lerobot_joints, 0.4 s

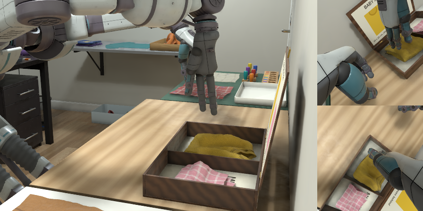R joints 146 33 -104 89 93 -92 -36, 801 -204 193, 9 -76 -65, 10 65 -75, 35, tips 73 128 91, 38 178 119, 6 190 126. L joints 135 45 -89 117 67 -74 62, 731 61 175, 0 -1 -100, -97 25 0, 28, tips 22 -34 153, 30 -82 154, 5 -82 154. Torso joints 279. Base. Camera 998 -1203 438, -29 92 -27, 95 30 0
{"right_j1.pos": 145.8, "right_j2.pos": 33.1, "right_j3.pos": -104.4, "right_j4.pos": 88.7, "right_j5.pos": 92.9, "right_j6.pos": -92.4, "right_j7.pos": -36.4, "right_grip.pos": 30, "right_thumb_x.pos": 72.6, "right_thumb_y.pos": 127.9, "right_thumb_z.pos": 91.4, "right_index_x.pos": 37.5, "right_index_y.pos": 177.6, "right_index_z.pos": 119.2, "right_middle_x.pos": 6.0, "right_middle_y.pos": 189.9, "right_middle_z.pos": 125.6, "left_j1.pos": 134.8, "left_j2.pos": 44.7, "left_j3.pos": -88.5, "left_j4.pos": 117.1, "left_j5.pos": 66.9, "left_j6.pos": -74.4, "left_j7.pos": 61.5, "left_grip.pos": 23, "left_thumb_x.pos": 21.8, "left_thumb_y.pos": -33.8, "left_thumb_z.pos": 153.1, "left_index_x.pos": 29.7, "left_index_y.pos": -81.8, "left_index_z.pos": 154.3, "left_middle_x.pos": 5.5, "left_middle_y.pos": -82.4, "left_middle_z.pos": 153.9, "t1.pos": 278.8, "forward.pos": 0.0, "left.pos": 0.0, "turn_left.pos": 0.0}

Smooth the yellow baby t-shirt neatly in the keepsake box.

{"right_j1.pos": 146.0, "right_j2.pos": 37.2, "right_j3.pos": -103.3, "right_j4.pos": 91.4, "right_j5.pos": 93.5, "right_j6.pos": -92.6, "right_j7.pos": -37.4, "right_grip.pos": 30, "right_thumb_x.pos": 72.8, "right_thumb_y.pos": 128.4, "right_thumb_z.pos": 91.6, "right_index_x.pos": 37.5, "right_index_y.pos": 177.6, "right_index_z.pos": 119.2, "right_middle_x.pos": 6.8, "right_middle_y.pos": 189.8, "right_middle_z.pos": 125.8, "left_j1.pos": 134.8, "left_j2.pos": 44.7, "left_j3.pos": -88.5, "left_j4.pos": 117.1, "left_j5.pos": 66.9, "left_j6.pos": -74.5, "left_j7.pos": 61.5, "left_grip.pos": 23, "left_thumb_x.pos": 21.8, "left_thumb_y.pos": -34.0, "left_thumb_z.pos": 153.1, "left_index_x.pos": 29.8, "left_index_y.pos": -81.7, "left_index_z.pos": 154.3, "left_middle_x.pos": 5.5, "left_middle_y.pos": -82.3, "left_middle_z.pos": 153.9, "t1.pos": 278.8, "forward.pos": 0.0, "left.pos": 0.0, "turn_left.pos": 0.0}
